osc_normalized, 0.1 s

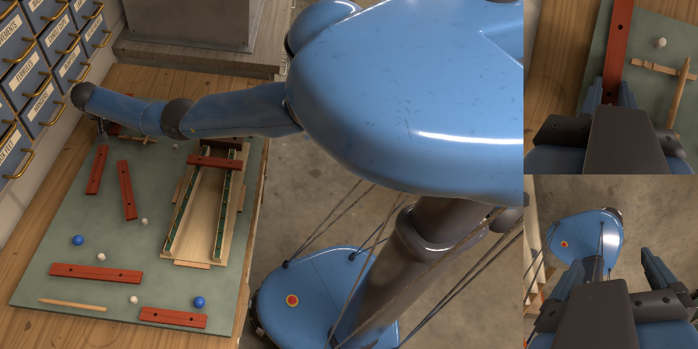R 196 -223 2, 0 0 -100, -7 -100 0, 94. L 656 560 37, 45 -22 -87, -44 -90 0, 29. Base. Camera -338 521 930, 55 -27 -79, -39 -92 4

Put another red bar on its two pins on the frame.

[0.000, 0.000, 0.000, 0.000, 0.000, 0.000, -1.00, -0.001, 0.002, 0.038, 0.011, -0.013, 0.001, 1.00, 0.000, 0.000, 0.000]
